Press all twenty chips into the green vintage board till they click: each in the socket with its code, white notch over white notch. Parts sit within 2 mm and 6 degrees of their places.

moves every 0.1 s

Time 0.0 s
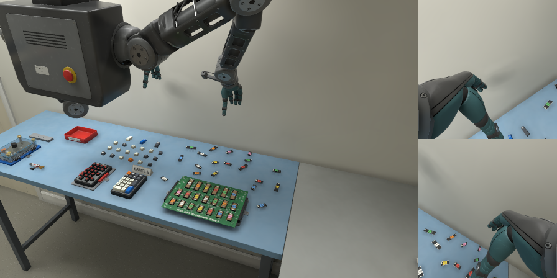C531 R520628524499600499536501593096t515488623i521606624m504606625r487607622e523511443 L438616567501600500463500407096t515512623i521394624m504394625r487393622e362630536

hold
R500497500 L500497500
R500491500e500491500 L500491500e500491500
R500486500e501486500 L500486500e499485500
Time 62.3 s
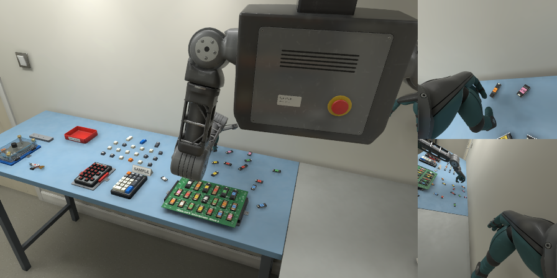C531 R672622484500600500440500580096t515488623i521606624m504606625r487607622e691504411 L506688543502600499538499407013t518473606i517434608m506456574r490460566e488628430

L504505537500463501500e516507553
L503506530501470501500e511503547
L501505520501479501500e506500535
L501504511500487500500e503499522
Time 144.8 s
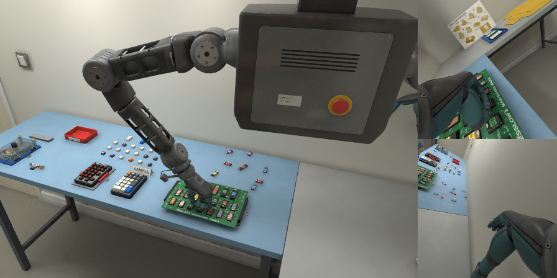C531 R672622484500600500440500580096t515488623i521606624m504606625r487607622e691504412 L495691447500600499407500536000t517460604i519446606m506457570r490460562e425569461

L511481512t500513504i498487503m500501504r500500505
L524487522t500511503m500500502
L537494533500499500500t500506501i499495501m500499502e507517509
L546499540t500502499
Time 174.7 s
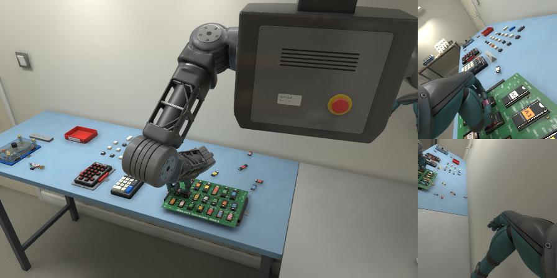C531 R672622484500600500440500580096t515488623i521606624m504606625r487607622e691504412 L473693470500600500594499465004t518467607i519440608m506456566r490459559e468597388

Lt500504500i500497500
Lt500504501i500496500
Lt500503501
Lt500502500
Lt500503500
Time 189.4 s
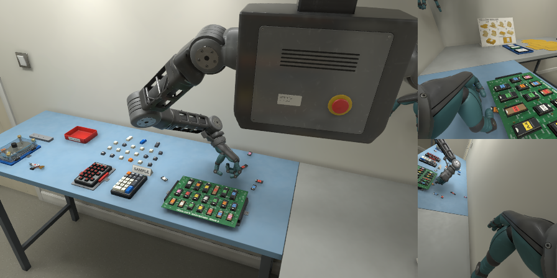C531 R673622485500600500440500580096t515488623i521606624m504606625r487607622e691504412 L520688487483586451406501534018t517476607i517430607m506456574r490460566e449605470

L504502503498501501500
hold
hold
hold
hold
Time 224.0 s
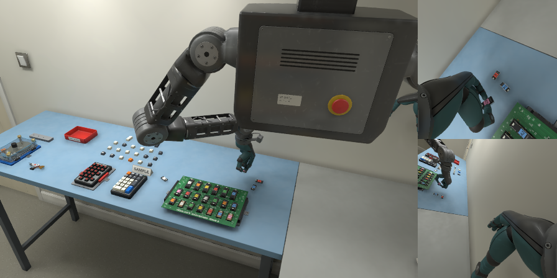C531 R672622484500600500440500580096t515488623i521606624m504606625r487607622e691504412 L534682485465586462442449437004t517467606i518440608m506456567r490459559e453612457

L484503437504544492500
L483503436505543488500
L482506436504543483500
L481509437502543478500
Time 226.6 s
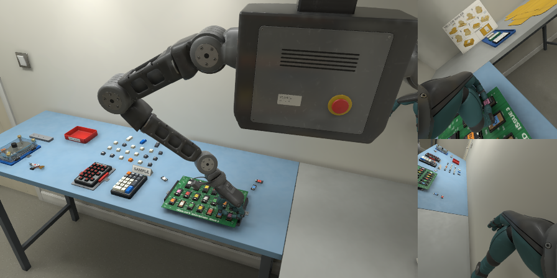C531 R672622484500600500440500580096t515488623i521606624m504606625r487607622e691504412 L522693439501600499409501541005t517468606i518440608m506456567r490459559e432587461

hold
Lt500502500
Li499499500m500501503r500501503
Lm500501505r500501505
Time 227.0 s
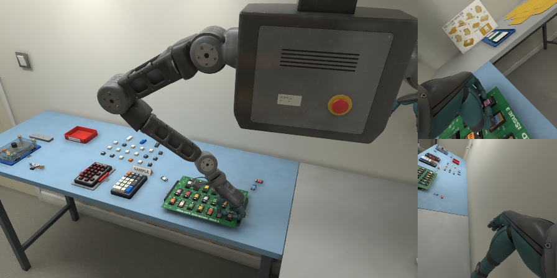C531 R672622484500600500440500580096t515488623i521606624m504606625r487607622e691504412 L522693439501600500409501541010t517471607i518436608m506456567r490459559e432587461

L500497500m500500505r500501505
L500492500i500499500m500500504r500500504
L500491500m500500503
L499495500
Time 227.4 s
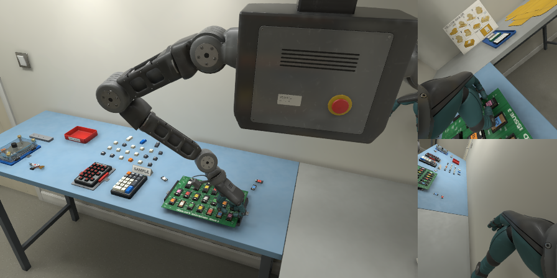C531 R672622484500600500440500580096t515488623i521606624m504606625r487607622e691504412 L522691439501600500409501541010t517471606i518435608m507457573r490460565e432586461

Lr500500501
hold
hold
Lt500495500i500505500
L499500499
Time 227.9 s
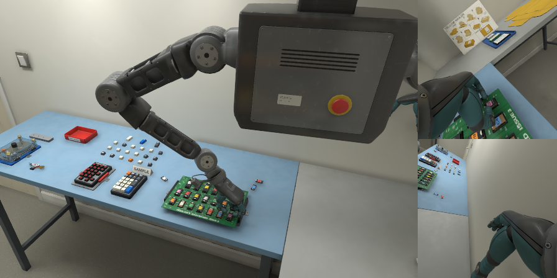C531 R672622484500600500440500580096t515488623i521606624m504606625r487607622e691504412 L522690439501600500409501541007t517469606i518437608m507457574r490460566e431585461

Li501505500
L499501499t500498500i501505500
L499502499i501505500
L500503499t500502500i500501500
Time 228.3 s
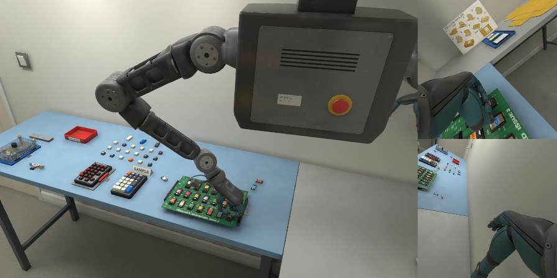C531 R672622484500600500440500580096t515488623i521606624m504606625r487607622e691504412 L521691438501600500409501541001t517466606i519443608m507457574r490460566e431585461

L500507500t500499499i500503499m500500499r500500499
L500510500t500497500i500501500m500500501r499500500
L499511500t500496500r500500501
L498512501t501498499i500501501m499500500r500500501
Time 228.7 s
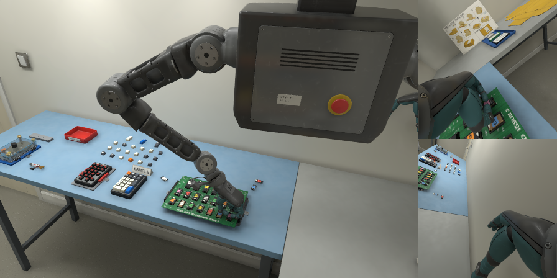C531 R672622485500600500440500580096t515488623i521606624m504606625r487607622e691504412 L522693438501600499409502541001t517466606i519444605m507457575r490460566e432587461

Lt501494497i501505499m500500497r500500497
Lt501490495i501508497r500500497
Li501509498m500500497r500500497
Lm500500497r500500497
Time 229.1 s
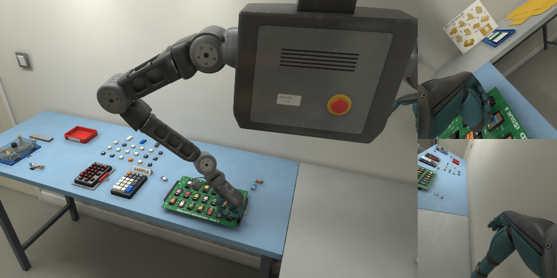C531 R672622485500600500440500580096t515488623i521606624m504606625r487607622e691504412 L521693438501600499409501541000t518465605i520447603m506457571r490460563e432587461

L500507499i501505500
L500498499t501495498i500501502m500500499r500500499
L501487501t500503501i498491505m500500502r500500503
L507481508t500509503i498484505m500500505r500500505
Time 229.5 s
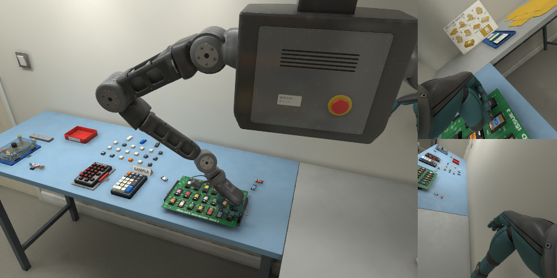C531 R672622484500600500440500580096t515488623i521606624m504606625r487607622e691504412 L522690439501600499409501541000t518464604i519444606m506457570r490460563e431586461

L511483519500501500500t499510504i497486503
L520491533t500506501i499492501
L528497544500501500500i499498500
L532500551500502500500t500501499
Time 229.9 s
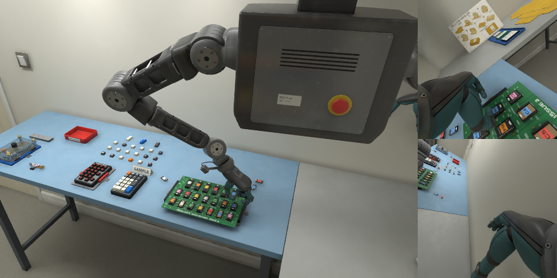C531 R672622484500600500440500580096t515488623i521606624m504606625r487607622e691504412 L531687454501600500409501542012t518472606i517434608m506457574r490460566e434587466

L532500552
L531503551500501500500
L531506549500501500500
L527506543500501500500
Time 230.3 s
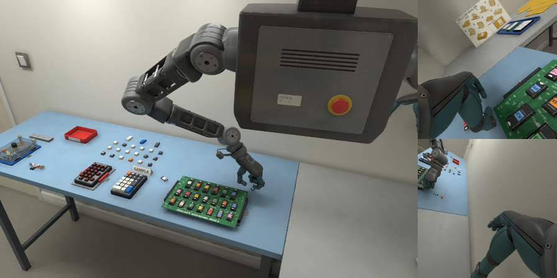C531 R672622484500600500440500580096t515488623i521606624m504606625r487607622e691504412 L544688475501600499410501544012t518473606i517434608m506457574r490460566e444595477

L521506533500501500500e521511519
L512506521
L507504512
hold
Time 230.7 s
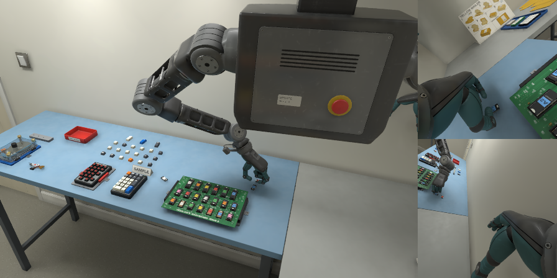C531 R672622484500600500440500580096t515488623i521606624m504606625r487607622e691504412 L549690483501600499411501545012t518473606i517434608m506457574r490460566e451599482

L500501501
hold
L500500500
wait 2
L500510500500501500500
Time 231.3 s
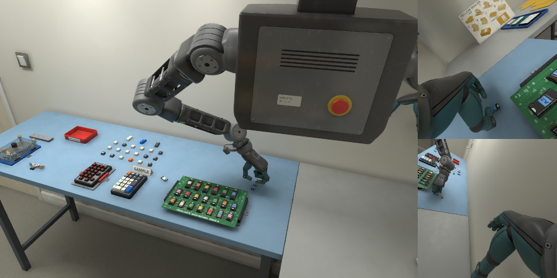C531 R672622484500600500440500580096t515488623i521606624m504606625r487607622e691504412 L549690483501600499411501545012t518473606i517434608m506457574r490460566e451599482

L500520499
L500522499
L500517500
L500511500
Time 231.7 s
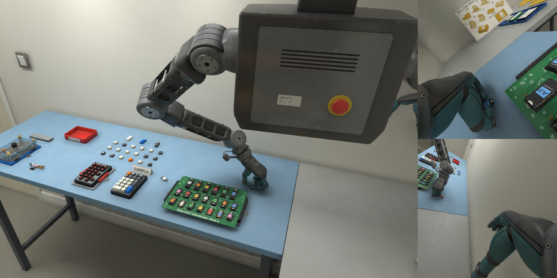C531 R672622484500600500440500580096t515488623i521606624m504606625r487607622e691504412 L549698483501600499411501546012t518473606i517434608m506457574r490460566e454602482

L500506500
L499503500
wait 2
Lt500495500i501505500
hold
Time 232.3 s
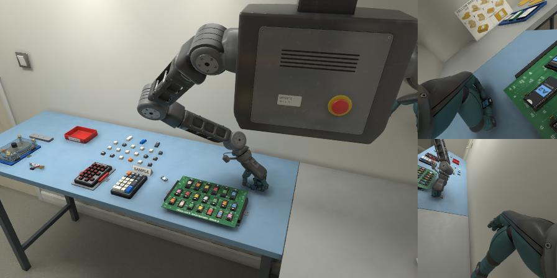C531 R672622484500600500440500580096t515488623i521606624m504606625r487607622e691504412 L549699483501600499411501546011t518472606i517434607m506457574r490460566e455603482

hold
Li500504500
Li500504500
L500501500t500502500i499500500
Lt500500499i500501499m500500499r500500499
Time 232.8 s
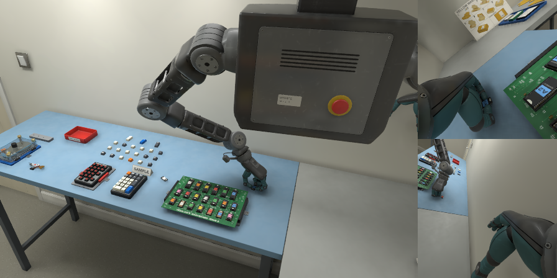C531 R672622484500600500440500580096t515488623i521606624m504606625r487607622e691504412 L549699483501600499411501546005t518468606i518439607m506457574r490460566e455603482

Lt500499499i500501499m500500497r500500497
L500497500t500498499i500503499
L500489500m500500497r500500497
L499480499501496503500t500498500m500500497r500500497
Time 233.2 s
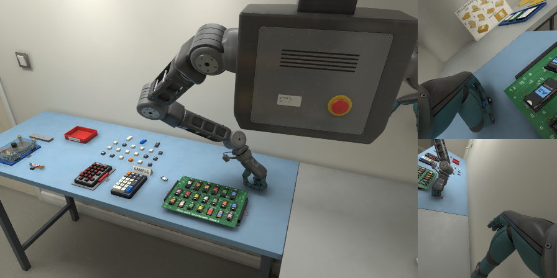C531 R672622484500600500440500580096t515488623i521606624m504606625r487607622e691504412 L549698483501600499411501546004t518468606i518440607m507457571r490460563e454602482

L496473495503489507500i500503500m500500497
L494473489504480510500m500500497r500499497e482496480
L490478485503470513500t500498499e483504466
L487485484502463515500t500497499i500504499m500499498
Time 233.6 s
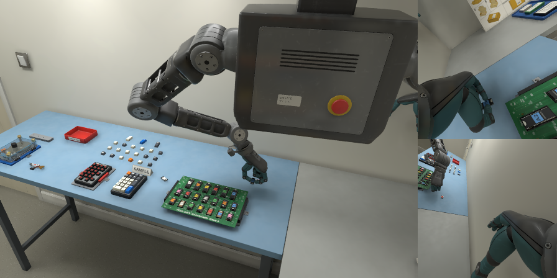C531 R672622484500600500440500580096t515488623i521606624m504606625r487607622e691504412 L545686478484599500402484513004t517467606i518440608m507457567r490459559e446601470

L486491485501459514500
L485495485500457513500
L484497483498456511500
L483498483496456509500
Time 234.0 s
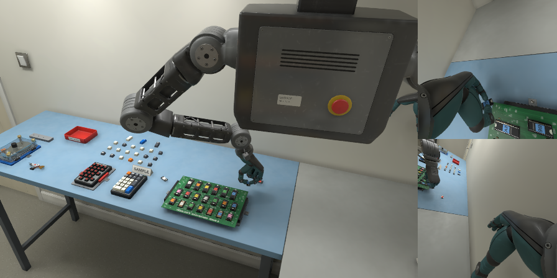C531 R672622484500600500440500580096t515488623i521606624m504606625r487607622e691504412 L538684472471595486413468462004t517468607i518441608m507456566r490459559e445604460

L482499483496456506500
L482499483497456504500
L482500481498456503500
L481500481499456501500
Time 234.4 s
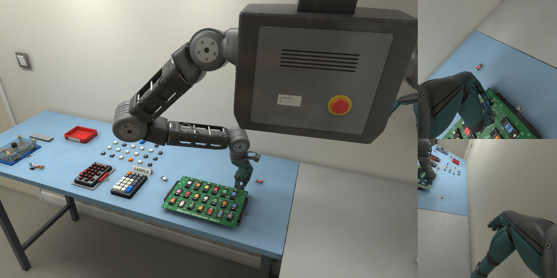C531 R672622484500600500440500580096t515488623i521606624m504606625r487607622e691504412 L531683464481592464456460420004t517468607i518441608m507456566r490458559e442604446

L481500480501456500500
L480501480504456500500
L482502480506456500500e498491464
L482502479508456501500e503493462
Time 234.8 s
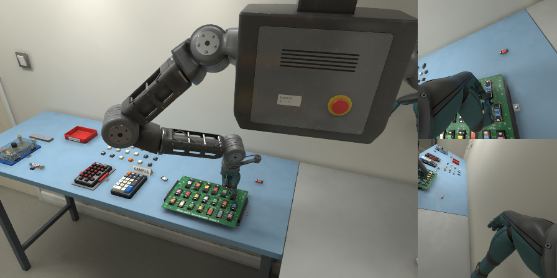C531 R672622484500600500440500580096t515488623i521606624m504606625r487607622e691504412 L524684455506593464513463408004t517468607i518441608m507456566r490458559e439599431

L482503479509456504500e510497457
L483504477510456506500e518501453
L484506478511457509500e527505452
L486508479511459511500e534509455
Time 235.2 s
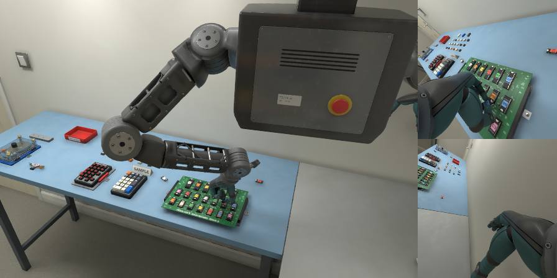C531 R672622484500600500440500580096t515488623i521606624m504606625r487607622e691504412 L517685447515598485569479431004t517468607i518441608m507456566r490458559e446599412

L489509482509465512500e536511463
L492509487507473511500e532511474
L495507492504483508500
L497504496502491506500
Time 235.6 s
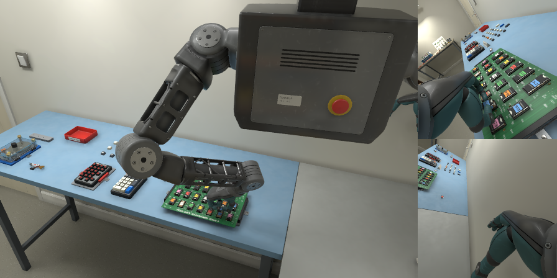C531 R672622484500600500440500580096t515488623i521606624m504606625r487607622e691504412 L512689442503600499593497464004t517468607i518441608m507456566r490458559e459602401

L499502498501496503500
hold
L500500500
hold
hold
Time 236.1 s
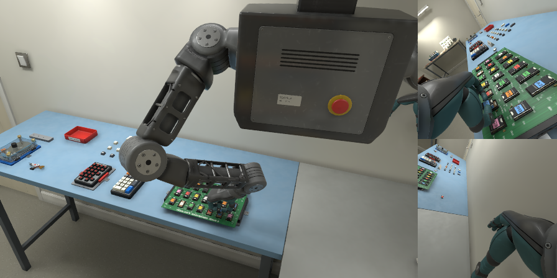C531 R672622484500600500440500580096t515488623i521606624m504606625r487607622e691504412 L512689441500600500594500467004t517468607i518441608m507456566r490458559e461603400

L500504500500499500500
L499507500
L500508501500499500500
L500507501
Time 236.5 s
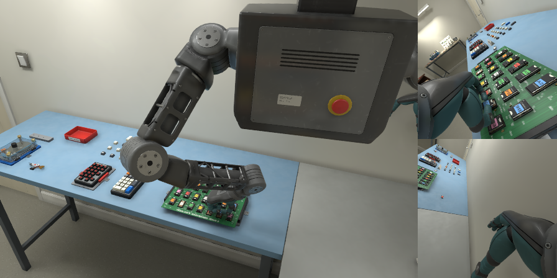C531 R672622484500600500440500580096t515488623i521606624m504606625r487607622e691504412 L512692441500600500595500468004t517468607i518441608m507456566r490458559e462604400

L500505500
L500503500i501504497
hold
hold
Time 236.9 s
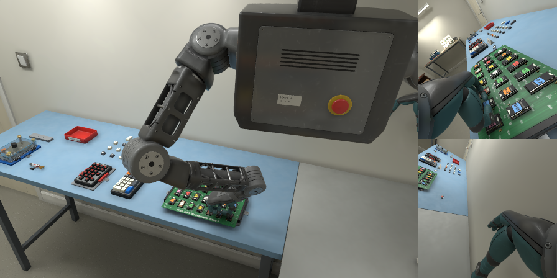C531 R672622484500600500440500580096t515488623i521606624m504606625r487607622e691504412 L512693441500600500595499468004t518468607i518441608m507456566r490458559e462605400

L499501500t500498499i500502499
Lt500500499i500500501
Lt500502500i500498501
L499500500t500505500i500496500
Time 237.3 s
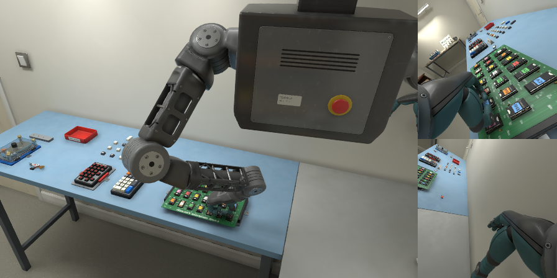C531 R672622484500600500440500580096t515488623i521606624m504606625r487607622e691504412 L512693441501600500595499468005t518468606i518441608m507456566r490458559e462604400

Li499495500
Li499497500
hold
Lt500502501
L501498499
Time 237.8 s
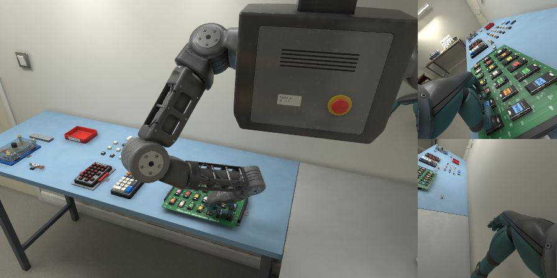C531 R672622484500600500440500580096t515488623i521606624m504606625r487607622e691504412 L512693441501600500595499468011t518472606i518436608m507456566r490458559e462604400

L501493499
L500491500t500499500i500499500m500500502r500500501
Lm500501505r500501504
Lm500500505r500501505
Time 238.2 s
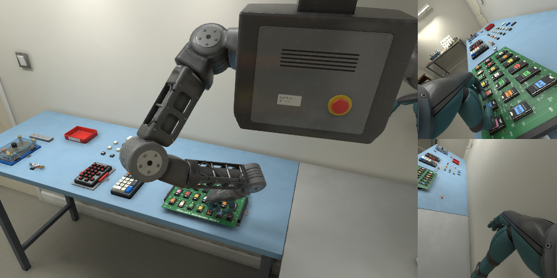C531 R672622484500600500440500580096t515488623i521606624m504606625r487607622e691504412 L512690441500600500595500468011t518472607i518435608m507456568r490459560e461603399

Lt500499500m500500505r500501505
hold
Lt500495500i501505500m500500503r500500502
L501500500
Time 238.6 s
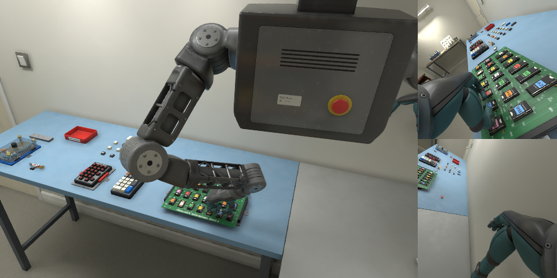C531 R672622484500600500440500580096t515488623i521606624m504606625r487607622e691504412 L512690441500600500595500468009t518470607i518436608m507456573r490460565e461603399

L502500500i501506500
L502501500t500498500i500506500
L501502500
L500502500t500502499i500501499
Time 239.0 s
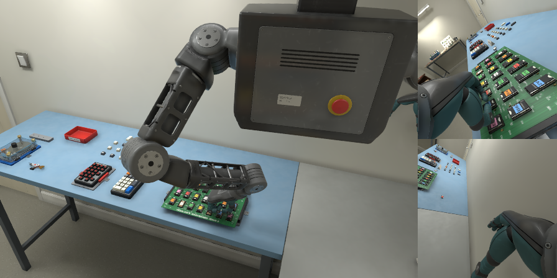C531 R672622484500600500440500580096t515488623i521606624m504606625r487607622e691504412 L512691441500600500595500468001t518466607i518444608m507456574r490460566e462604399

L500505500t500498498i501503498m500500499r500500499
L500509500t500497500i500501500m499500500r500501500
L500510500r500500501
L501511500t500499500i500500501r500500501
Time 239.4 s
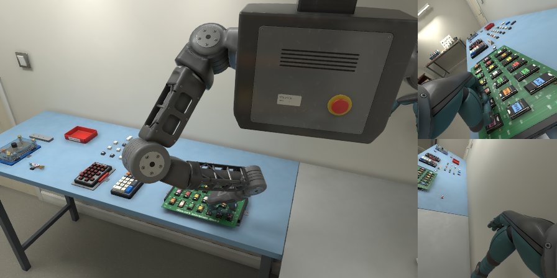C531 R672622484500600500440500580096t515488623i521606624m504606625r487607622e691504412 L512693441500600500595500469000t517466606i519445606m506456574r490460566e463604399

L501512500t501495497i501504499m500500498r500499498
Lt501491496i501507498m500500497r500500497
L500510500t501490496i501509498r500500497
Li501508499m500500497r500500497
